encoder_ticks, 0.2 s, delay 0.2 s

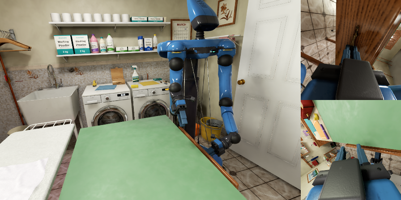R joints 23 10 134 13 -102 79, 523 -347 298, 69 -4 -72, -72 5 -69, 36. L joints -26 25 48 75 -57 -7, 526 -199 54, 6 -93 -36, 2 -36 93, 11. Torso joints 572. Base. Camera 1223 -672 697, -93 19 -32, 22 98 -4
2308,2162,3576,2201,888,2944,36,1757,2331,2599,2905,1396,1971,11,572,0,0,2048

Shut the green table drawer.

2308,2163,3573,2201,888,2944,36,1717,2391,2498,2934,1444,1935,8,572,0,0,2048
